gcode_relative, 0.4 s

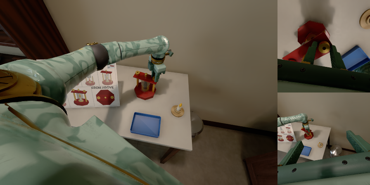R 374 -202 1448, 62 60 -50, 74 -67 11, 110. L 550 267 962, -1 0 -100, -55 -83 0, 34. Base. Head 37 53. Camera 91 44 1488, 48 36 -80, 60 -80 0

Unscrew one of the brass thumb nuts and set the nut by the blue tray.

T2 G91 G1 X0.2 Y-0.3 Z0.4 A0.0 B0.0 C-3.0 S0.0
